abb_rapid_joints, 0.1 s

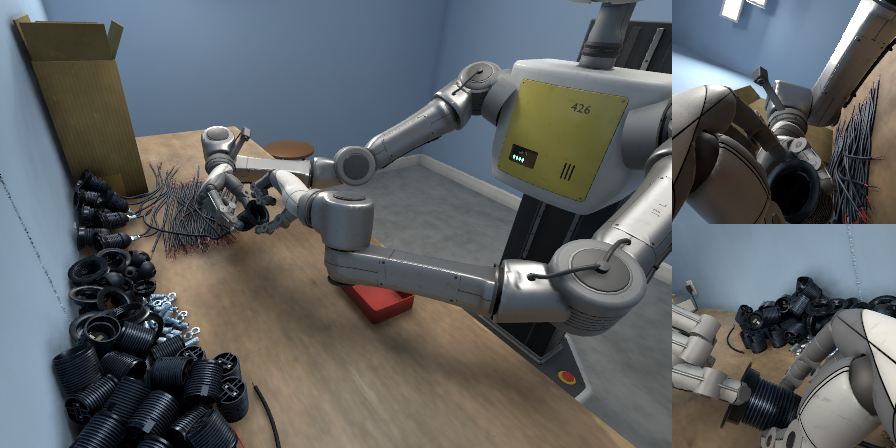R joints 55 18 45 40 -130 102 151, 747 -228 81, -32 76 -56, 86 48 16, 17, tips 15 26 133, 17 71 135, 7 48 68, -11 46 60. L joints 66 20 -63 64 -37 21 71, 722 -205 108, 48 -61 -63, 20 78 -60, 41, tips 12 -12 134, 16 -89 136, 7 -47 80, -11 -43 72. Torso joints 546. Camera 934 392 455, -47 -72 -51, -85 53 4
T_ROB_R: MoveAbsJ [55.1,17.8,44.5,40.5,-129.8,101.7,150.6], vmax, fine, tool0;
T_ROB_R: g_MoveTo 17.1;
T_ROB_R: Set_thumb [14.7,26.5,133.5];
T_ROB_R: Set_index [17.3,71.0,135.2];
T_ROB_R: Set_middle [7.4,48.4,67.7];
T_ROB_R: Set_ring [-10.9,46.2,60.2];
T_ROB_L: MoveAbsJ [65.6,19.6,-63.2,64.4,-36.7,21.0,70.9], vmax, fine, tool0;
T_ROB_L: g_MoveTo 40.5;
T_ROB_L: Set_thumb [12.2,-11.6,133.9];
T_ROB_L: Set_index [16.5,-89.4,135.7];
T_ROB_L: Set_middle [6.7,-47.2,80.4];
T_ROB_L: Set_ring [-10.7,-43.3,71.7];
Set_torso [546.3];

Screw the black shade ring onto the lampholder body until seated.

T_ROB_R: g_MoveTo 2.3;
T_ROB_R: Set_thumb [14.7,65.5,117.5];
T_ROB_R: Set_index [23.7,30.9,115.1];
T_ROB_R: Set_middle [7.4,48.5,67.6];
T_ROB_R: Set_ring [-10.9,45.5,60.3];
T_ROB_L: MoveAbsJ [65.4,19.4,-63.0,64.3,-36.7,21.1,70.6], vmax, fine, tool0;
T_ROB_L: g_MoveTo 29.0;
T_ROB_L: Set_thumb [14.2,-20.6,133.9];
T_ROB_L: Set_index [16.5,-80.4,135.7];
T_ROB_L: Set_middle [6.7,-47.2,80.8];
T_ROB_L: Set_ring [-10.7,-43.3,72.1];
